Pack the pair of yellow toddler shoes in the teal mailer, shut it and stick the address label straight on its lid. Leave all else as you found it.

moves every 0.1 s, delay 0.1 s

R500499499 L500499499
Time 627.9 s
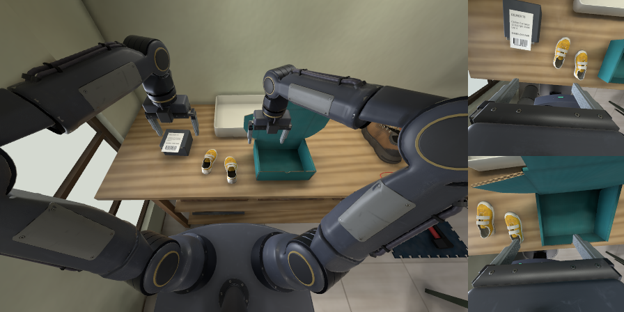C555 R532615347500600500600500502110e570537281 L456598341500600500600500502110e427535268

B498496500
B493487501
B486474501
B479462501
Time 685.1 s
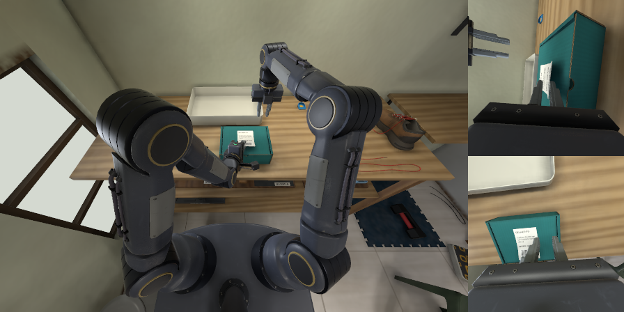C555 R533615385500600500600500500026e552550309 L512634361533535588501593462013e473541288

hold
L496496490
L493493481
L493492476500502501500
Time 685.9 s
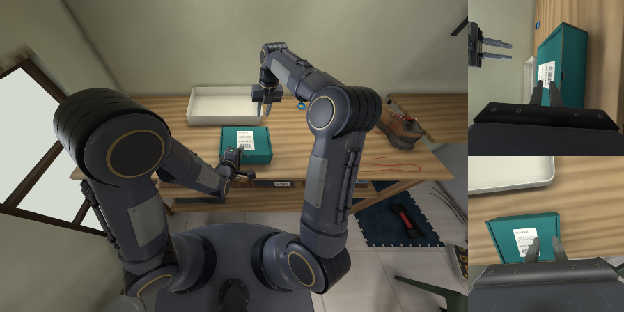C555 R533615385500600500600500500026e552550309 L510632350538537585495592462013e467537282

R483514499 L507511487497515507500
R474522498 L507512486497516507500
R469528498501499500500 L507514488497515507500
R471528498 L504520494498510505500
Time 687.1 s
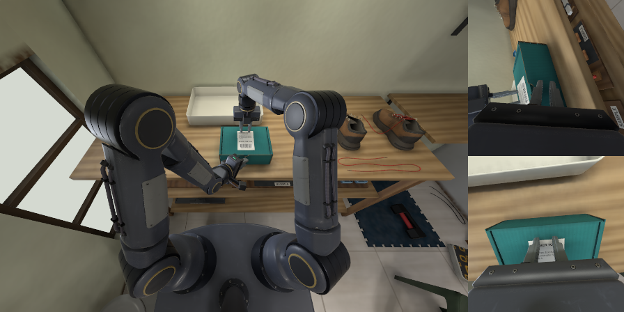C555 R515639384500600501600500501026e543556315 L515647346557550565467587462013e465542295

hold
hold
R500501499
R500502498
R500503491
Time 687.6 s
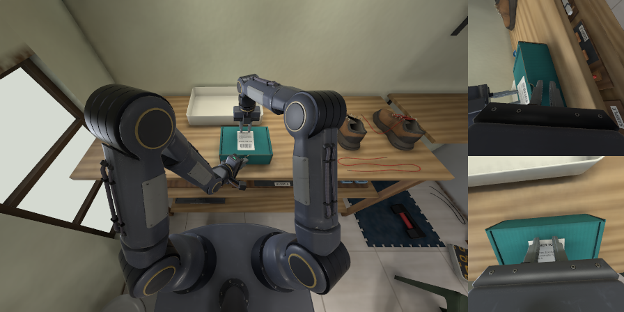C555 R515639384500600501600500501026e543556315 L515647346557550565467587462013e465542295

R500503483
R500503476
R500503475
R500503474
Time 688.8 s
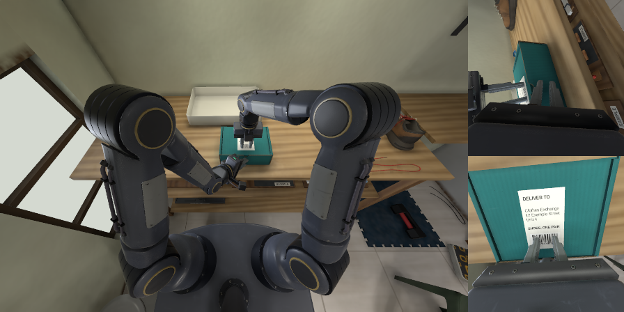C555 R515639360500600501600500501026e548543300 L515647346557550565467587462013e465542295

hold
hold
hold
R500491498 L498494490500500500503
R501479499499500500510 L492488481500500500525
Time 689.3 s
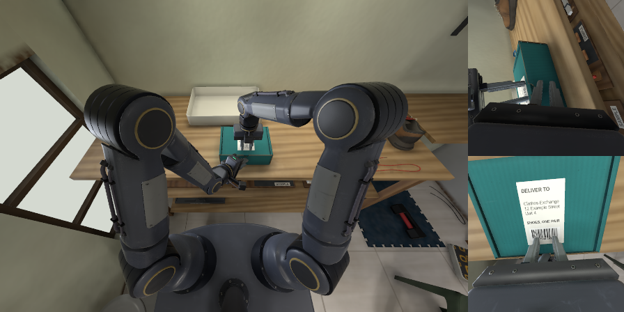C555 R515640358500600501600500501026e549542298 L515647346557550565467587462013e465542295

R506464500 L477480481
R514458500500500500534 L464475489500500500540
R522459500 L458473494500500500533
R527466500500500500540 L459475495500500500528
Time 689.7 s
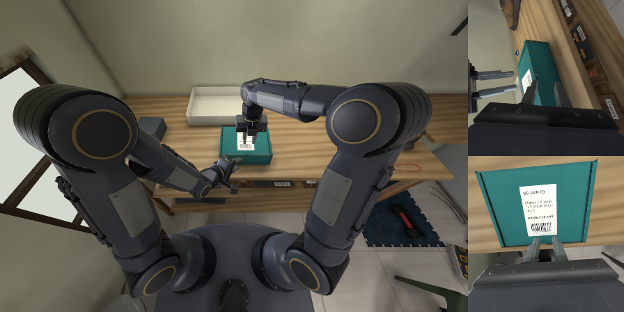C555 R518626358500600500600500501028e553539293 L505639340557550565467587462041e451536284

R524475500500500500527 L467480496
R517483500 L478486497
R510491500 L489492499
hold
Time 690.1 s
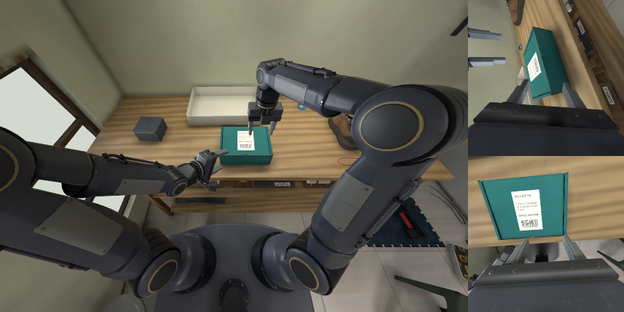C555 R528615358500600500600500502069e559538289 L491630338557550565467587462069e432534268

L500499500
hold
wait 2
R499499499
L501500499
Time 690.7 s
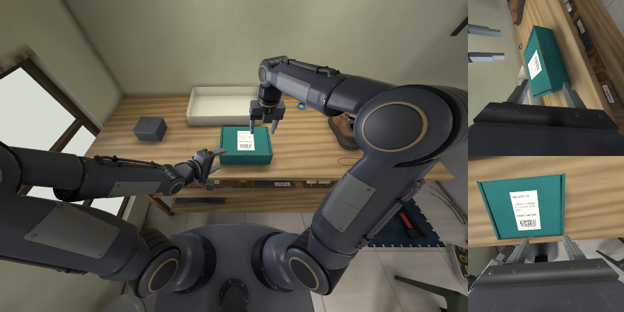C555 R529614359500600500600500502069e559537288 L490630338557550565467587462069e431534267

hold
R500500499
hold
hold
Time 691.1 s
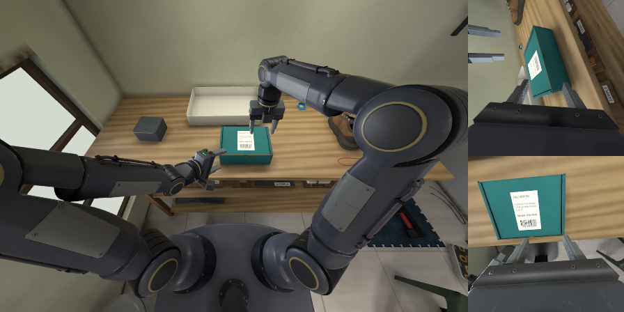C555 R529614359500600500600500502069e559537288 L490630338557550565467587462069e431534267

hold
hold
hold
hold
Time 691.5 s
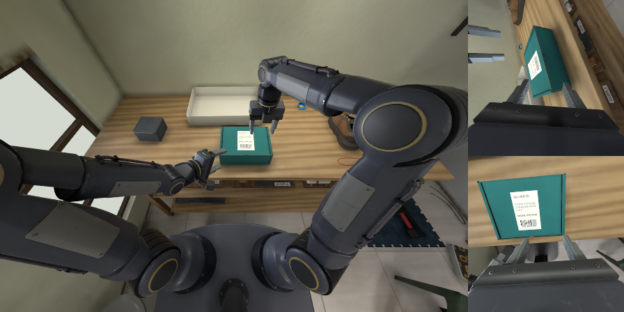C555 R529614359500600500600500502069e559537288 L490630338557550565467587462069e431534267

hold
hold
hold
hold
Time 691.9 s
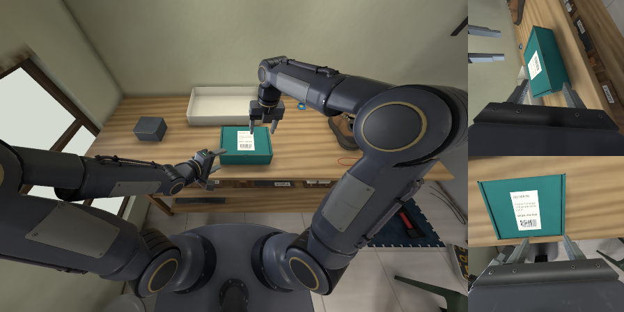C555 R529614359500600500600500502069e559537288 L490630338557550565467587462069e431534267

done
